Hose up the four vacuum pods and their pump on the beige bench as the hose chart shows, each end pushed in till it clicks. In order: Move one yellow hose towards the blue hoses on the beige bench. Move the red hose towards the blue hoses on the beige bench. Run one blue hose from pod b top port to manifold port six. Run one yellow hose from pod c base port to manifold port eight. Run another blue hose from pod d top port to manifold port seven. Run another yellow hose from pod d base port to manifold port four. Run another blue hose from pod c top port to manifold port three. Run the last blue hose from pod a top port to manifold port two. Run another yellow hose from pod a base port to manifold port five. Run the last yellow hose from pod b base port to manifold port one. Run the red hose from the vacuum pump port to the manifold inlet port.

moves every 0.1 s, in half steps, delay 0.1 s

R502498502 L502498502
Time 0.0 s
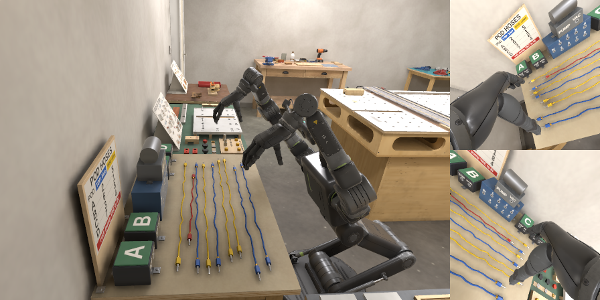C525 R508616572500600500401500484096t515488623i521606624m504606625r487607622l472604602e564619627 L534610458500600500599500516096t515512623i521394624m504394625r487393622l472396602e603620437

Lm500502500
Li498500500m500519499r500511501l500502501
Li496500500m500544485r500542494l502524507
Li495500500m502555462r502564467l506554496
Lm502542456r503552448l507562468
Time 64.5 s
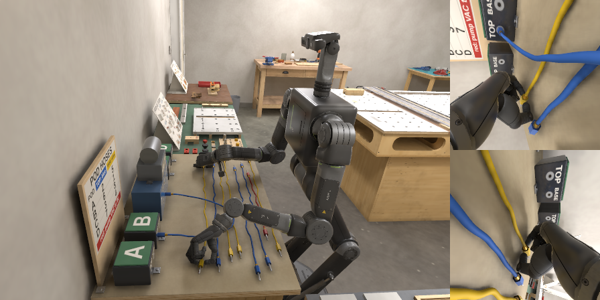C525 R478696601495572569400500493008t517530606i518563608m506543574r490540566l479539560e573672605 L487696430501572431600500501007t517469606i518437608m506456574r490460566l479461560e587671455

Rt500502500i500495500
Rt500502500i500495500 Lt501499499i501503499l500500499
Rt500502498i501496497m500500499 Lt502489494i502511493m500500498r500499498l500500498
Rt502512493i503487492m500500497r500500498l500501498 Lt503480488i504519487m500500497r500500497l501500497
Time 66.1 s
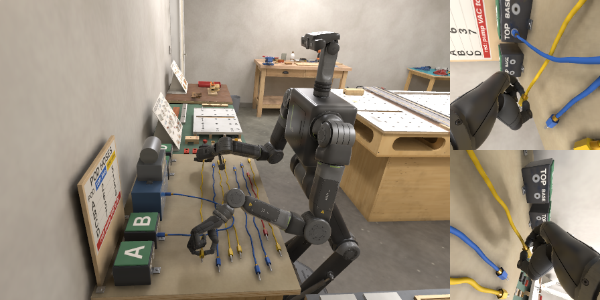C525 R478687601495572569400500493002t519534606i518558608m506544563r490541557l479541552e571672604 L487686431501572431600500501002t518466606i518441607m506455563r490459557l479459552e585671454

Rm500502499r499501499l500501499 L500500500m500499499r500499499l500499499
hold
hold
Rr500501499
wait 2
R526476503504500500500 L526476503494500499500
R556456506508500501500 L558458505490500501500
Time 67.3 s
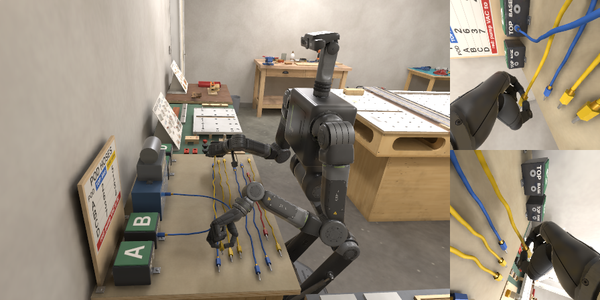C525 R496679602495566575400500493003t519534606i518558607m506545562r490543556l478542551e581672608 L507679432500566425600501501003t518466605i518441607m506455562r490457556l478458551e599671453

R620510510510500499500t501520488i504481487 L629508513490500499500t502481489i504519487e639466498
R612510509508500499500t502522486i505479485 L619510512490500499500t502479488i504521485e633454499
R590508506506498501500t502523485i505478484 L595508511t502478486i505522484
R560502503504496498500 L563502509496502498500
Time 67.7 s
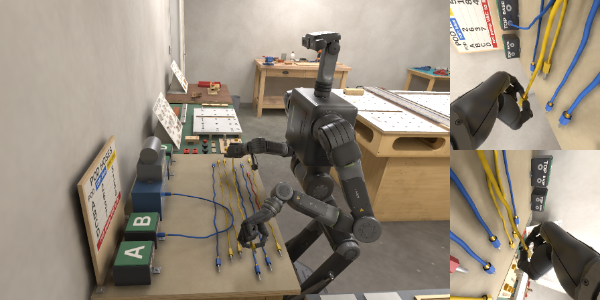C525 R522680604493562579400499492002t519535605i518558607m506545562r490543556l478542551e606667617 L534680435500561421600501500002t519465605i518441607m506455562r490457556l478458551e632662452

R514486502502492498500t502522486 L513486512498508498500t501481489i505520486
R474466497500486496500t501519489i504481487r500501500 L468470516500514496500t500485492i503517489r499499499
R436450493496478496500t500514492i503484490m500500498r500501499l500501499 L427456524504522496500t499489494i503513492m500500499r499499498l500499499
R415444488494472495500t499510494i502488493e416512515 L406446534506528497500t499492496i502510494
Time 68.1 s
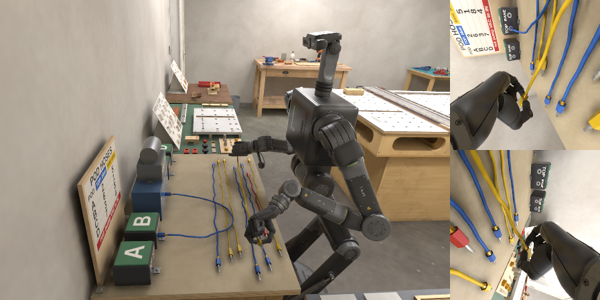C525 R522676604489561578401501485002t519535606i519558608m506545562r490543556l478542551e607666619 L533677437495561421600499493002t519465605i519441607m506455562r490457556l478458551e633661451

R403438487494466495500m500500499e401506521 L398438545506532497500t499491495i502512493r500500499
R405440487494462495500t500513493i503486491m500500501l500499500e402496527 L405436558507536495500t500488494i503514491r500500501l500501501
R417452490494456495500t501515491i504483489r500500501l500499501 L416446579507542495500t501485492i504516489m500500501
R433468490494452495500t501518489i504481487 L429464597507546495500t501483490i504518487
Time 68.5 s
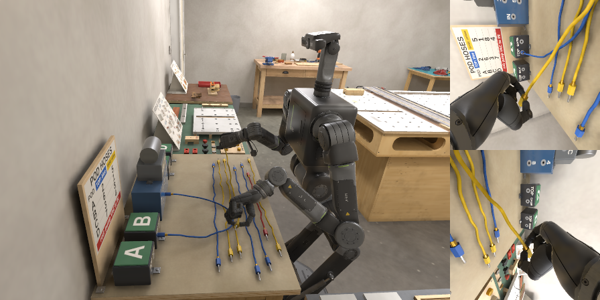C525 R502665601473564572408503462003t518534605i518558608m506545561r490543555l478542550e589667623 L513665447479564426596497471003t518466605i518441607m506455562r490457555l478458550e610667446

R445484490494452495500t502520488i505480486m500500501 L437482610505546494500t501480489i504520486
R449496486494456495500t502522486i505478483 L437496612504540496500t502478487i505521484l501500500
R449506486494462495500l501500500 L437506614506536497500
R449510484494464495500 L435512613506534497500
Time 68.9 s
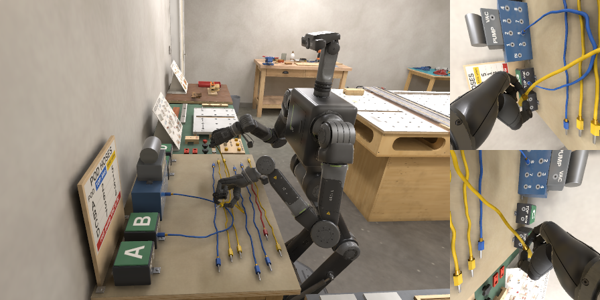C525 R490662598455567558424505435002t518535605i518558608m506545562r490543556l478542551e580661633 L500662469461567437583495444002t518465605i519441607m506455562r490456556l478458551e592669448

R449514484494464495500 L435512613506534497500i505522483
R449514484496464496500 L435514613504534496500
R451514484496464496500 L439514614504534496500
R453516485494464495500 L439516614506534497500e427484520
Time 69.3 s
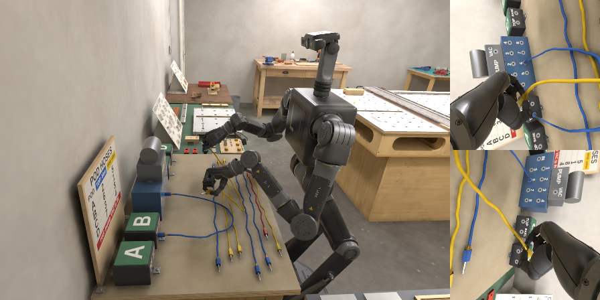C525 R480665595445570544442505419002t518535605i519558608m506545563r490543556l478542551e575656640 L487665492450570449568494427002t518465605i518441607m506455563r490456556l478458551e578670457

R453518485494464495500 L439516614506536497500e419472507
R453518485494464495500 L439518610506534497500e412462496
R452520482496462496500 L437522610506536497500e410454496
R449526484496460496500 L435526607506538497500e406444495
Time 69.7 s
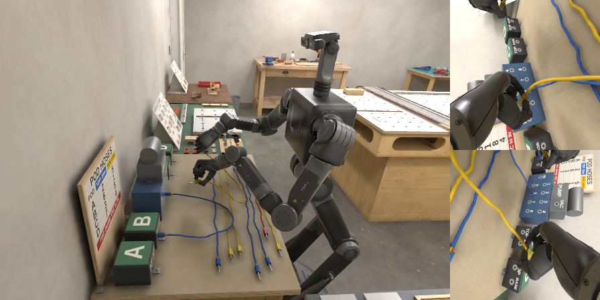C525 R470668591438573527464504407002t518535605i519558608m506545563r490543556l478542551e568649645 L475668516442573464548495413002t518465605i518441607m506455563r490456556l478458551e562665461

R445534484495456493500 L434534601509542493500e417446507
R443544487493452489500 L433546595509546489500
R443558487494452483500 L436560583510548483500
R449566488494456479500 L442566568510544479500
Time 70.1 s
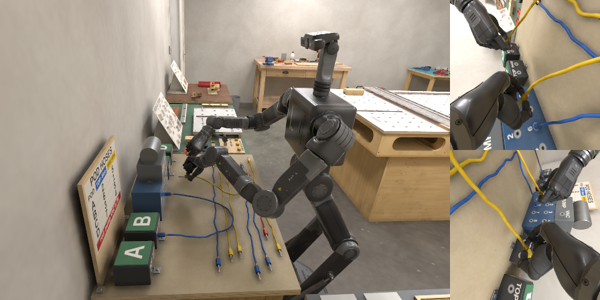C525 R459676588437578506493502400002t518535605i519558608m506545563r490543556l478542551e557644646 L461677538438577484521496402002t518465605i518441607m506455563r490456556l478458551e544655463

R455560487496466479500 L449560540510530479500
R463544490498480484500 L458544519508516483500
R479522492501492490500 L477524505
hold
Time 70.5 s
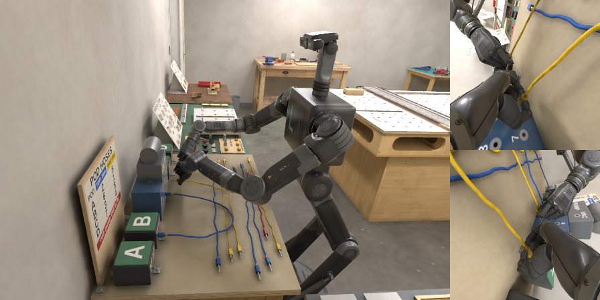C525 R449688586449585492514499401002t518535605i519558608m506545563r490543556l478542551e542644635 L451688546448585499502499400002t518465605i518441607m506455563r490456556l478458551e533645473

R504498498t502520488i505479484 L502498496502502500500t501481489i505521484
Rt501516491i504482488m500500499r500500499 Lt500485492i504517488m500500499r500500499
Rt500512494i503486491m500500498r499501498l500501499 Lt500489495i503514491m500500498r500499498l500499499
Rt499508496i502489493m500500499 Lt499492497i502511493m500500499r500500499
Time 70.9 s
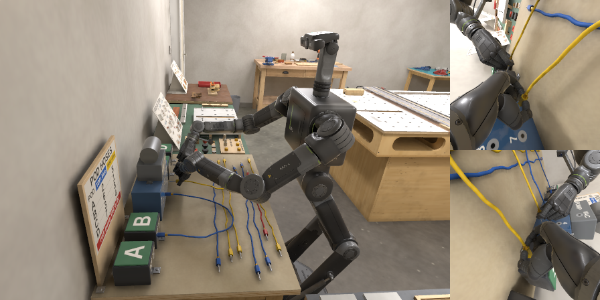C525 R450688586449586493514500401002t518535605i518558608m506545562r490543556l478542551e541644634 L451688546448585500501500400002t518465605i518441607m506455562r490456556l478458551e533645473

Rr499500500
Rm500500501l500499501 Lm500500501l501501501
R504494496 L504496498
hold
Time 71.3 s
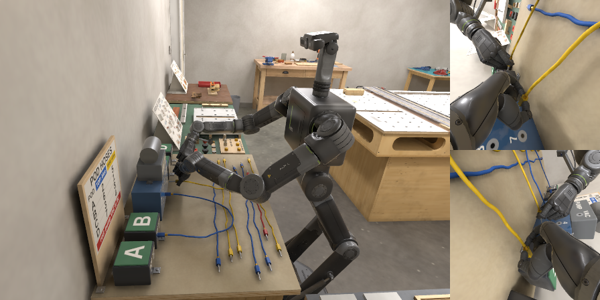C525 R450688586449586493514500401003t517534606i518558608m506545562r489543555l477542550e541644634 L451689546448585500501500400003t517466606i518441607m506455562r490456555l478458550e533645473

hold
hold
R496500498500502498500 L500498498500496500500
R493502495500506496500 L498498498500492498500
R491500495 L496498500
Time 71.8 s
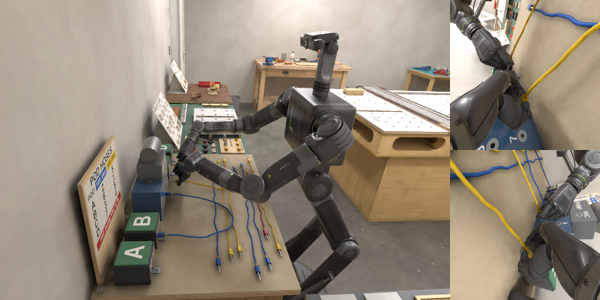C525 R450688586449586493513500401003t517534606i518558608m506545562r489543555l477542551e541644634 L451689546448585499502500400003t517466606i518442607m506455562r490456555l478458550e533645473

R488498497500502498500 L490498497
R486498498 L486496496
R484498496 L484496496
hold
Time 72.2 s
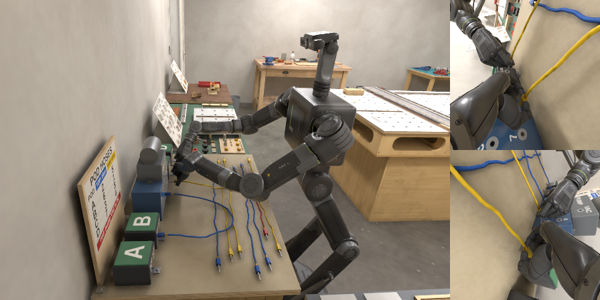C525 R447689585451587494511499401003t517534606i518558608m506545562r489543555l477542551e539643632 L449689546449586498504500400003t517466606i518442607m506455562r490456555l478458550e533644474

hold
hold
hold
hold
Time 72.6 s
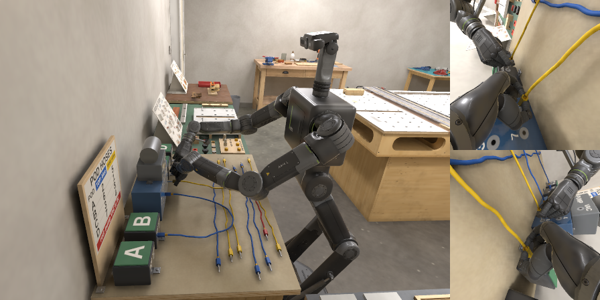C525 R445689585451587494511500401003t517534606i518558608m506545562r489543555l477542551e538643631 L448688546449586498504500400003t517466606i518442607m506455562r490456555l478458550e532644475

hold
R502498500
hold
hold
hold
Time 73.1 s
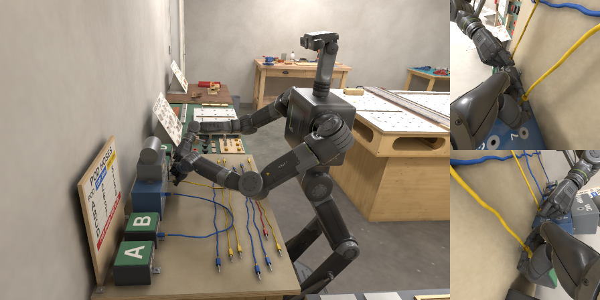C525 R445689585451587494511500401003t517534606i518558608m506545562r489543555l477542551e538643631 L448689546449586498504500400003t517466606i518442607m506455562r490456555l478458550e532644475

R494498497 L492498497
R486498496 L484498496
R480496496500500504500 L480498496499500506500
R482496496499500510500t502510495i503488493r501500500l501500500 L485498494499500512500t501489495i503512493r500500501
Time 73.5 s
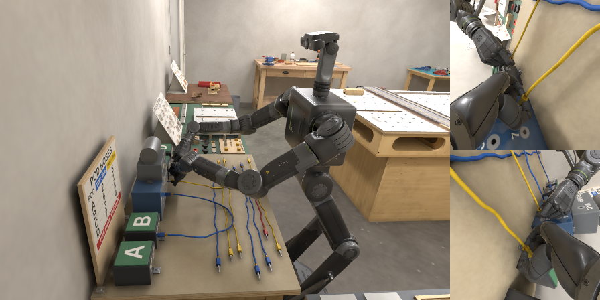C525 R444689585451587494511499401003t517534605i518558607m506545562r489543555l477542551e536643630 L446689546449586498504500400003t517466606i518442607m506455562r490456555l478458550e531643476

R488494499500502520500t501513494i503485491 L491498493498498522500t501487493i503514491m500500501
R498496498499502530500t501515492i502483489 L496496496497498528500t500484492i502515489
R504494498498502538500t501518490i500482488 L504494500498500536500t500482490i499516488
R504492498495500544500t502520488i502480485 L504492500497500540500t502480489i503519486
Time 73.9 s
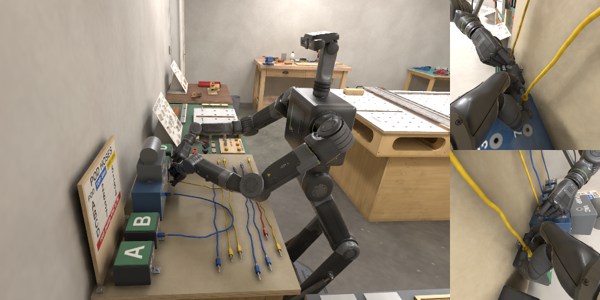C525 R442689585438579494511500401003t518534605i520558607m506545562r490543555l478542551e539645631 L444688545437577496505499400003t518466606i520442607m506455563r490457556l478458551e533645475

R504490500497500546500t503522486i504478483 L504492498497500542500t502478487i504521484
R502490500497502542500 L502490498498500538500
R500490502499502528500 L502490496499498526500t502478486i505521483
R500490502498502514500
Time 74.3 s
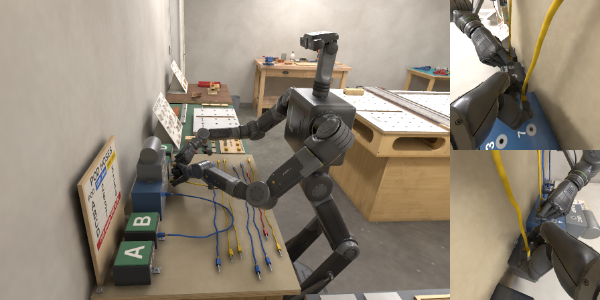C525 R442688585420559492510501401003t519534606i519558608m506545562r490543555l478542551e549651633 L444688546419559495505498400003t519466606i519441607m506455563r490457556l478458551e540652472

hold
hold
R492492501500498502500 L494492495500504502500
R482492500500494502500 L487492492500508502500
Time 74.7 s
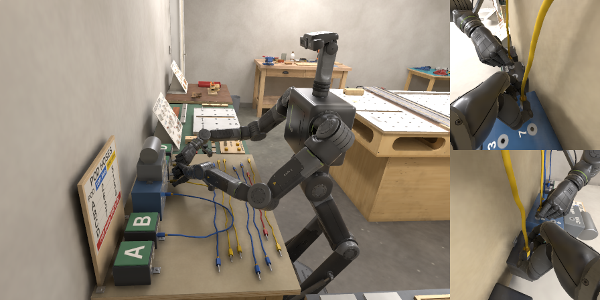C525 R442688585418557492510501401003t520534606i519558608m506545562r490543555l478542551e551652632 L444688546418557495505498400003t519466606i519442607m506455563r490457556l478458551e541653472

R474492501500492502500 L479494490500510502500
R470492501500494502500 L469494486502508500500
R464492502 L464496484502506500500
R460494501500500502500 L460496483t499477485i504520487
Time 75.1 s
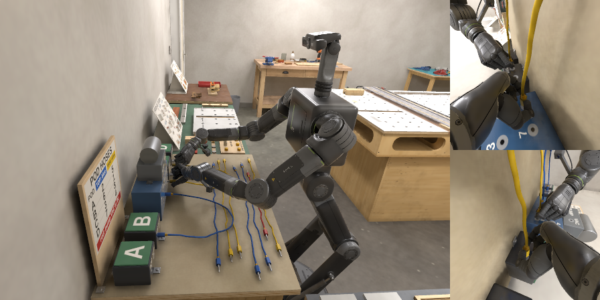C525 R441687584418556487516501401003t522534605i519558606m506545562r490543555l478542551e548652630 L443687546417556501498499400003t522466605i519442606m506455563r490457556l478458551e537649470

R458494499i505479486 L458496483
R464494500 L464498484
L474496485
Lt498480487
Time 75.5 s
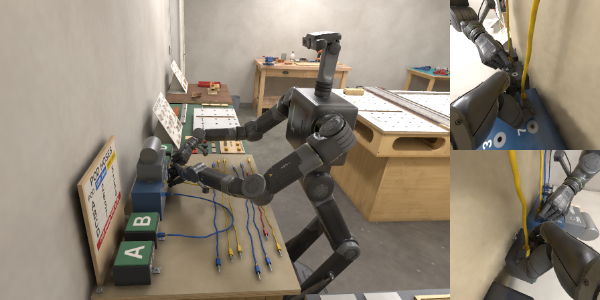C525 R437688584419556486517501402002t523535604i518559606m506545562r490543555l478542551e544651628 L439688545417556502497499400002t523464604i519440607m506455563r490457556l478458551e533645470

hold
R472492501
hold
R474494501t498511495i502488494 L477498487t498489495i502513494
R494502497500500500500t500500501i500499500 L494504497500500500500t500500501i500501500
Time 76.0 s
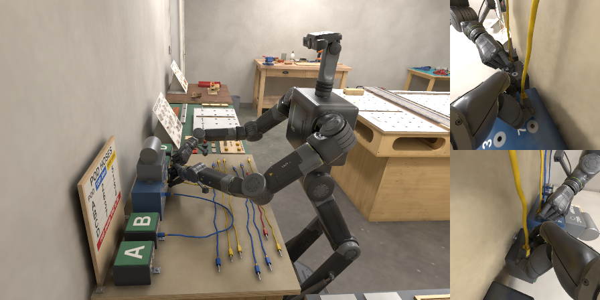C525 R437688584419556486517501402002t524535603i518559606m506545562r490543555l478542551e544651627 L439687545417556502497499400001t524464604i519440607m506455563r490457556l478458551e533644470

Rt499500500 Lt500501500i500499500
Lt499502501
Rt499500500 Lt500502500i500498500
Lt500503501i500498500
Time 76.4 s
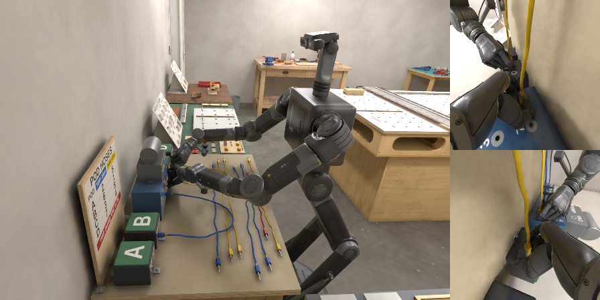C525 R436688584419556486518501402003t524535604i518560607m506545562r490543555l478542551e544651627 L438688545417556502497499400004t524465604i518438607m506455563r490457556l478458551e533645470

Lt497507502i499495500m500501504r500502503l500501503
Rt499500500i500499500 Lt495506502i499495500m500502507l500502504
Rt499494500i499506499m500500501r500499501l500500501 L502498498t495504501i499497501m500502507r500502506l501502506
Rt496492502i499507500m500499505r500498504l500498504 Lt496502501m500501507l500501504
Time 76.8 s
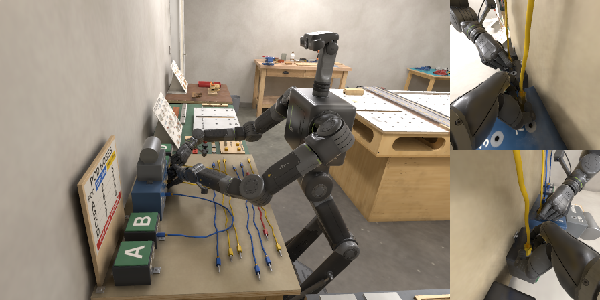C525 R436688584419556486517501402004t524534605i518560607m506545562r490543556l478542551e544651627 L438688545417556502497499400011t521471606i517434607m506456568r490458559l478460554e533645470

Rt495491502i499507500m500499506l501497504 Lt495502501l500500502
Rt495497502m500500506r500498506l500499504 Lt495502501r500500502l500500502
Ri500501501m500500506r500500504l501500502 Lt495502501m500499502r500500502
Rt498502500m500500505r500500503l501500502 Lt495502501r500500502
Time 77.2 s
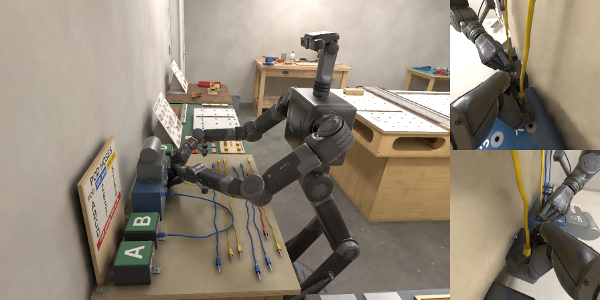C525 R436688584419556486517501402015t518526607i517567607m506545570r490541562l478540555e544651627 L438688545417556502497499400012t519472606i517433608m506457573r490459564l478461558e534645470

Rm500499504r500500502l501500502 Lt495502501r500500502l501500501
Rm500499503r500500502 Lm500500502l501500501
Rr500500502l500500502 L498494498t495503501r500501501
R502494498r500500502 L498492498m499500501
R514478500500504498500l500500502 L510476497500498498500
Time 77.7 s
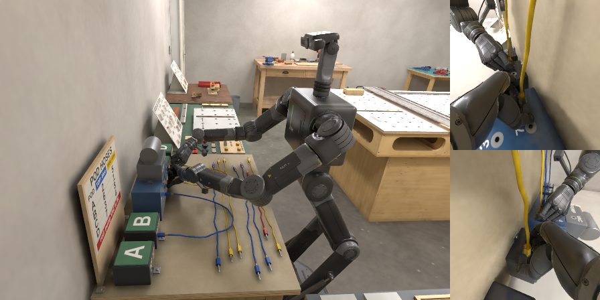C525 R436688584419556486517501402013t517527606i517567608m506543574r490541565l479540558e544651627 L439688545417556502497499400013t518473606i517433608m506456575r490460566l479461559e534645470

R532454504500510498500r500499501l500500501 L531452493500492498500m500500499
R552440506498524498500e555500549 L552438482502476498500
R562438505496542496500e571520530 L565438463504458496500t502499500
R566446506494554495500e574536504 L567444441506446497500t503498500
